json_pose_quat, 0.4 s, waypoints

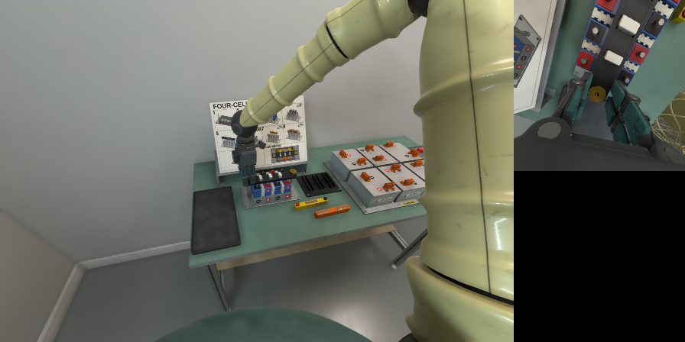R 684 -63 124, 0 -1 -100, -98 -19 0, 33. Base. Camera 134 -13 628, 75 -12 -65, -16 -99 0
{"arm": {"position": [0.684, -0.063, 0.124], "rotation": [0.002, 0.770, -0.638, 0.003], "gripper": 0.033}, "base": [0.000, 0.000, 0.000]}

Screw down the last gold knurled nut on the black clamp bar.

{"arm": {"position": [0.684, -0.064, 0.124], "rotation": [0.005, 0.969, -0.248, 0.001]}}
